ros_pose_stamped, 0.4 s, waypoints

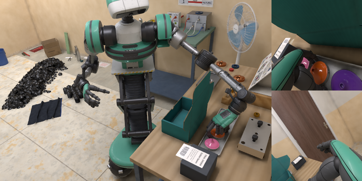R 386 -151 1034, 34 91 -24, 93 -29 25, 96, tips 15 -12 123, 21 106 124, 4 106 125, -13 107 122, -28 104 102. L 540 402 872, 5 1 -100, -21 98 0, 76, tips 15 -1 125, 24 -92 126, 6 -92 125, -10 -40 66, -22 -39 60. Base. Camera 1273 55 1651, -83 -3 -56, 2 100 -9
right_pose: {position: {x: 0.3864, y: -0.1511, z: 1.0344}, orientation: {x: -0.584, y: -0.527, z: -0.550, w: 0.283}}
right_gripper: {position: 0.0960}
right_thumb: {thumb_x: 0.0149, thumb_y: -0.0120, thumb_z: 0.1231}
right_index: {index_x: 0.0211, index_y: 0.1056, index_z: 0.1242}
right_middle: {middle_x: 0.0039, middle_y: 0.1063, middle_z: 0.1253}
right_ring: {ring_x: -0.0126, ring_y: 0.1067, ring_z: 0.1216}
right_little: {little_x: -0.0281, little_y: 0.1044, little_z: 0.1022}
left_pose: {position: {x: 0.5402, y: 0.4021, z: 0.8718}, orientation: {x: -0.106, y: 0.994, z: 0.002, w: 0.024}}
left_gripper: {position: 0.0757}
left_thumb: {thumb_x: 0.0150, thumb_y: -0.0013, thumb_z: 0.1248}
left_index: {index_x: 0.0238, index_y: -0.0918, index_z: 0.1256}
left_middle: {middle_x: 0.0060, middle_y: -0.0923, middle_z: 0.1253}
left_ring: {ring_x: -0.0100, ring_y: -0.0401, ring_z: 0.0658}
left_little: {little_x: -0.0215, little_y: -0.0390, little_z: 0.0598}
base: {forward: 0.0000, left: 0.0000, turn_left: 0.000}

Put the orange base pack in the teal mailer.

right_pose: {position: {x: 0.3864, y: -0.1512, z: 1.0343}, orientation: {x: -0.584, y: -0.527, z: -0.550, w: 0.283}}
left_pose: {position: {x: 0.5402, y: 0.4022, z: 0.8719}, orientation: {x: -0.106, y: 0.994, z: 0.002, w: 0.023}}
left_gripper: {position: 0.0451}
left_thumb: {thumb_x: 0.0151, thumb_y: -0.0132, thumb_z: 0.1249}
left_index: {index_x: 0.0238, index_y: -0.0794, index_z: 0.1256}
left_middle: {middle_x: 0.0060, middle_y: -0.0791, middle_z: 0.1253}
left_ring: {ring_x: -0.0102, ring_y: -0.0406, ring_z: 0.0660}
left_little: {little_x: -0.0211, little_y: -0.0398, little_z: 0.0594}
base: {forward: 0.0000, left: 0.0001, turn_left: 0.000}
